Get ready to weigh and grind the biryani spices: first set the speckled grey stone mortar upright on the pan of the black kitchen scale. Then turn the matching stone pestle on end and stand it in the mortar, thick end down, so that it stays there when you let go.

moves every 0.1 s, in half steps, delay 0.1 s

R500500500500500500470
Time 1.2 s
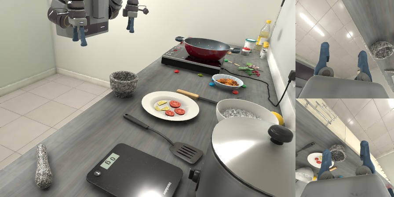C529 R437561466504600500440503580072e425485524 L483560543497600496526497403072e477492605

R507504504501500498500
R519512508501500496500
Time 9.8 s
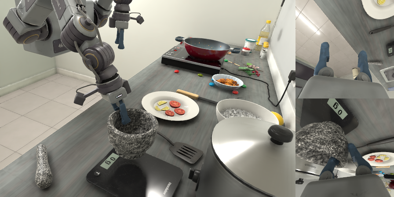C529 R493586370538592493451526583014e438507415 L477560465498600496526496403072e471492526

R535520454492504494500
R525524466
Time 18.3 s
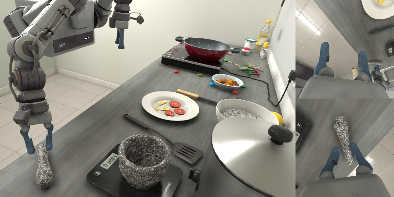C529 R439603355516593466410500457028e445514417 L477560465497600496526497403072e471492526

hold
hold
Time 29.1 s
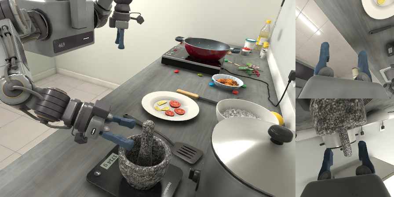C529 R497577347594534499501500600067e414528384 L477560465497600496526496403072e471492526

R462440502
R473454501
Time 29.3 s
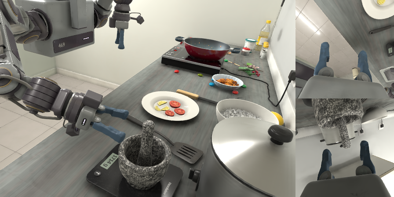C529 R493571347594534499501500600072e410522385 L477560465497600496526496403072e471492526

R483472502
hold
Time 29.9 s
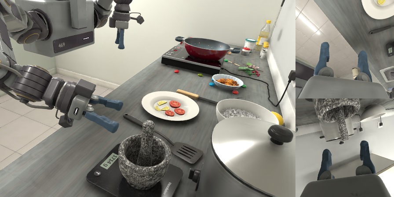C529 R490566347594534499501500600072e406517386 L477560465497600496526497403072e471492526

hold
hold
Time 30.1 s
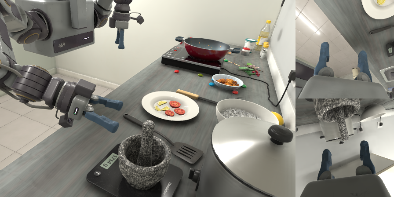C529 R490566347594534499501500600072e406517386 L477560465497600496526497403072e471492526

hold
hold
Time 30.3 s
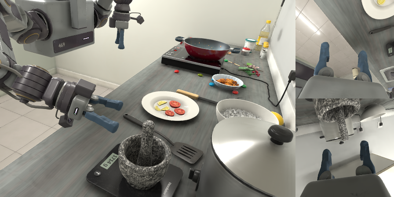C529 R490566347594534499501500600072e406517386 L477560465497600496526497403072e471492526

hold
hold
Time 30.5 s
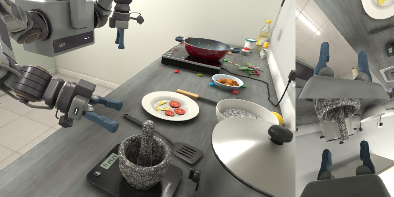C529 R490566347594534499501500600072e406517386 L477560465497600496526497403072e471492526

done
